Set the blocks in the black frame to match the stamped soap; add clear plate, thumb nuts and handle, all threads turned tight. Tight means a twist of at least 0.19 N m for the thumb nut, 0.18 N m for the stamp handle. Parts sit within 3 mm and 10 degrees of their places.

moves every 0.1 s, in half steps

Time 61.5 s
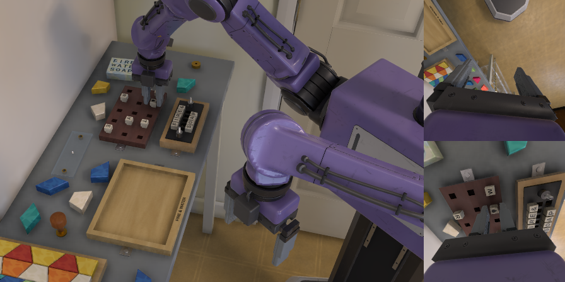C545 R473734516500600500598500479026e508620467 L527674369500600500568500427094e604623334

hold
hold
R500500500500500500475
hold
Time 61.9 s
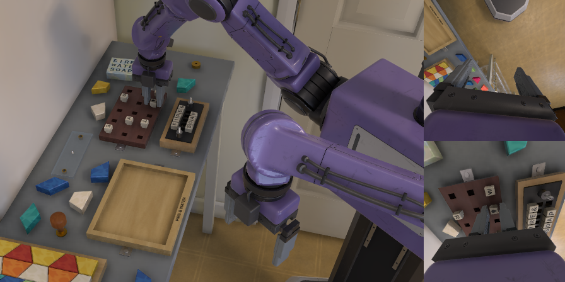C545 R473734516500600500598500479017e508620467 L527674369500600500568500427094e604623334

hold
hold
R500496500
R500490500
R500478500
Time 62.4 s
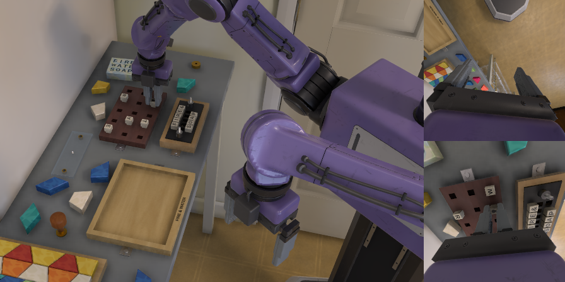C545 R473733516500600500598500479015e508620467 L527674369500600500568500427094e604623334

R502462499500502500500
R505452497500514500500
R513452495500538500500e514486466
R523462493500570500500e508492458
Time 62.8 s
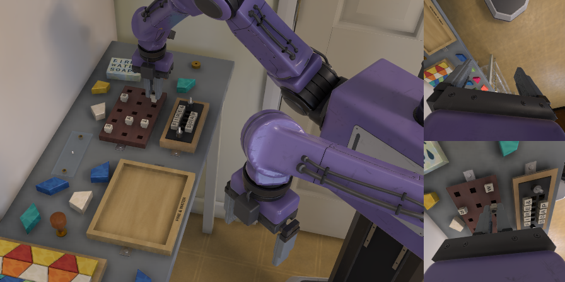C545 R474726516500600500596500471015e511617463 L527674369500600500568500427094e604623334

R533476490500602500500e503500452
R539488489500622500500e498504452
R541496488498632501500e495510455
R541498488498636501500e495512458
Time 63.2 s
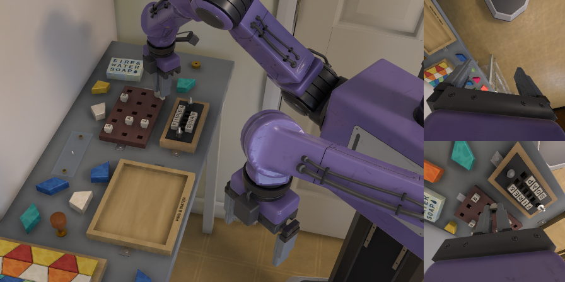C545 R480723514500600501556501417015e511617455 L527674369500600500568500427094e604623334

R543500487497636499500e495512460
R543500487499636498500e496512462
R543500487499636498500e495512464
R541500488500636500500e497512463
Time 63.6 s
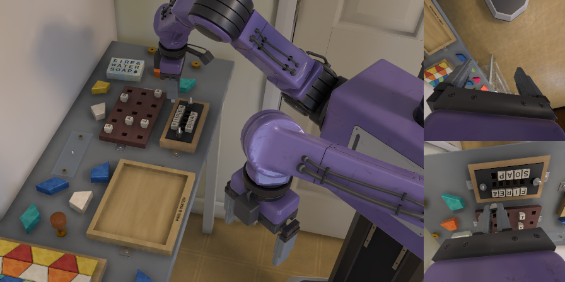C545 R488723512500600500477500403015e511619448 L527674369500600500568500427094e604623335

R541500488500636500500e497512468
R543500487500636500500e500510469
R543500487500638500500e499510471
R541500488500632500500e501510475
